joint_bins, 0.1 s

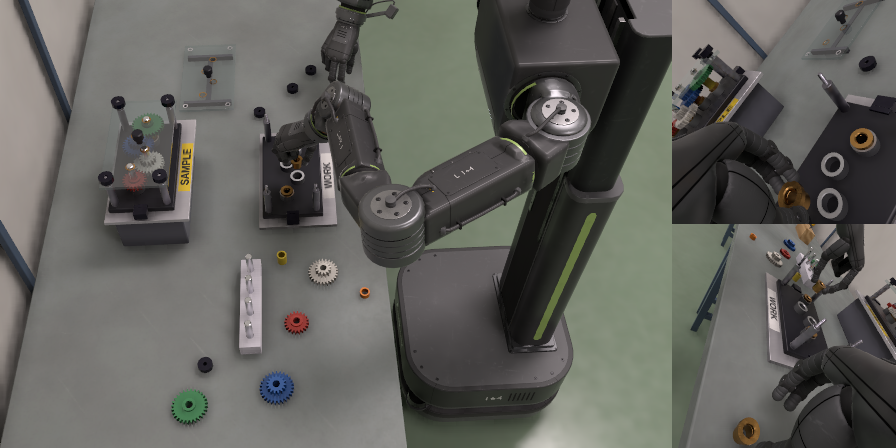R joints 106 83 -124 134 87 -39 -13, 370 -220 67, 0 0 -100, 50 87 0, 35, tips 12 16 105, 20 63 105, 5 63 105, -8 34 56, -18 33 50. L joints 89 36 -98 121 49 -71 75, 477 36 94, 0 1 -100, -95 33 1, 17, tips 13 -25 104, 21 -54 105, 5 -55 105, -9 -36 47, -18 -35 43. Torso joints 711. Base. Camera 457 1000 1173, -3 -60 -80, -100 5 0

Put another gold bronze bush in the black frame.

128 128 128 128 128 128 128 110 128 128 128 128 128 128 128 128 128 128 128 128 128 128 128 126 128 127 127 126 130 128 7 128 128 128 128 128 128 128 128 128 128 128 128 128 128 128 128 128 128 128
